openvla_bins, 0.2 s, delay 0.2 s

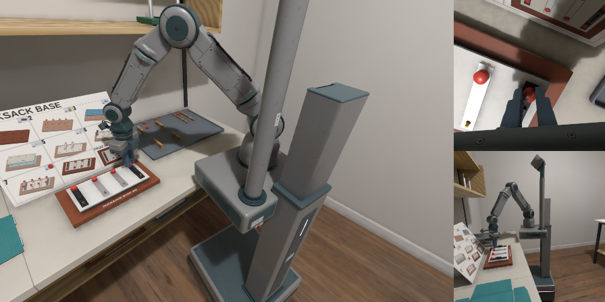R -391 46 833, -9 82 56, 24 -53 81, 16. Base. Camera 593, 8 -82 -56

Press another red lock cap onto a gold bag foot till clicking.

128 121 123 128 128 128 64 128 128 128
